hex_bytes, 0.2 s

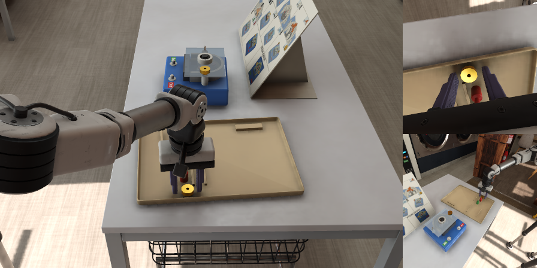R -29 723 687, -1 100 1, -99 -1 -12, 42. Base. Camera 750, 0 64 77, 100 0 0

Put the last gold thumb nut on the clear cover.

8008038328008008009E2800800800
